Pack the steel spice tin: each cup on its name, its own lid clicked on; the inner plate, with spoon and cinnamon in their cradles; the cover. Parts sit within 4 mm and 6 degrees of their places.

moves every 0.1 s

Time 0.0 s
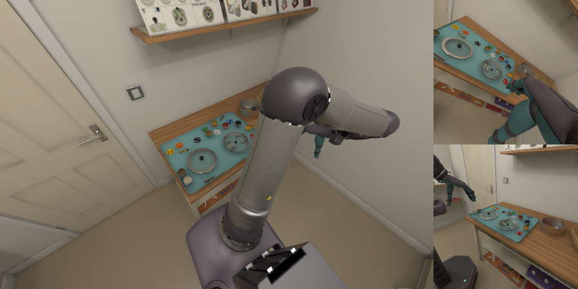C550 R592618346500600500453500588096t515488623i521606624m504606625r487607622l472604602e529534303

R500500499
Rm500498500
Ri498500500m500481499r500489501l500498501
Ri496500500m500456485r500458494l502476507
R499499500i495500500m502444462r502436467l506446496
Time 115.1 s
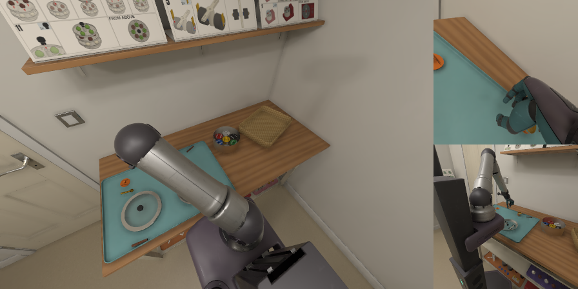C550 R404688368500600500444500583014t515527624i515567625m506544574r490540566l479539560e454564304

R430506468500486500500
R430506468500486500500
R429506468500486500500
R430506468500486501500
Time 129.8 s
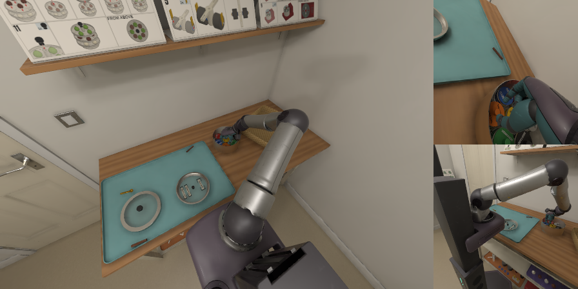C550 R514687412500600500405500532015t515526625i515568626m506544573r490541565l478539558e562582341

R476461464500498500500r500499501
R468476452500497500500r500499501
R462490445499496500500
R460498441
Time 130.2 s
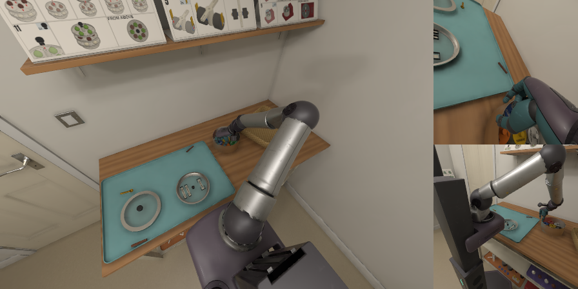C550 R504679399500600500404500529016t515525625i515568626m506544574r490540566l478539559e561571334

R460503440500497500500
R459506439500497500500
R459509440500496500500
R460511440500496500500
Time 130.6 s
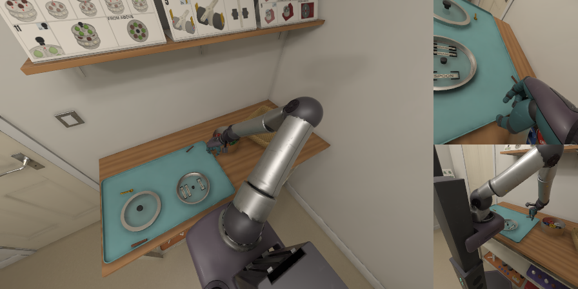C550 R493681383501600500404500527016t515525625i515568626m506544574r490540566l478539559e559565332

R460513441500496501500
R461514440500496501500
R461514440500496501500
R460514440500496500500
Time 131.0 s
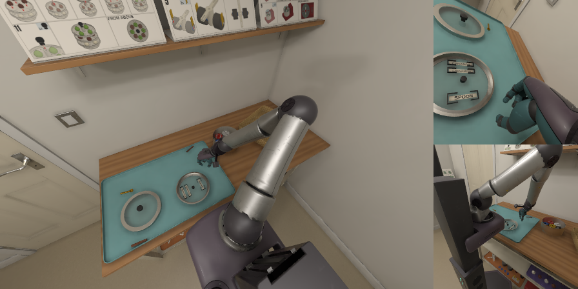C550 R479686362500600500402500522016t515525625i515568626m506544574r490540566l478539559e557565334

R460514441500497500500
R461514442500497500500
R464512446500497500500
R469510453500497500500
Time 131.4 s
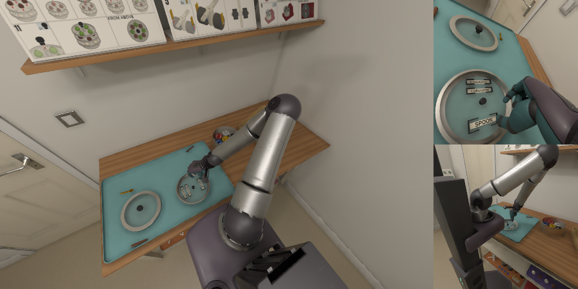C550 R467690345500600500402500519016t515525625i515568626m506544574r490540566l478539559e549568340

R479507467
hold
hold
hold
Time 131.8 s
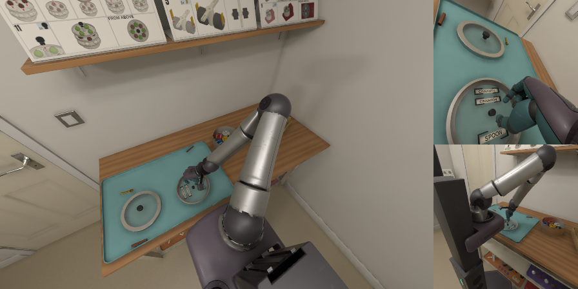C550 R463691339500600500402500517016t515525625i515568626m506544574r490540566l478539559e544570343

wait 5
R501500500
hold
hold
R501514499e504519510
R501529500
